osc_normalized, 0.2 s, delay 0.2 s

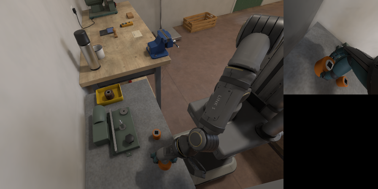R 412 144 86, 1 0 -100, 94 -33 1, 49, tips 13 6 105, 17 68 105, 3 68 105. Base. Camera 474 278 672, -9 -64 -76, -96 27 -11

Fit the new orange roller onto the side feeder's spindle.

[0.118, -0.195, 0.129, -0.001, 0.003, 0.074, 0.13, 0.000, 0.000, 0.000, 0.000, 0.000, 0.000, 0.000, 0.000, 0.000, 0.000, 0.000, 0.000]
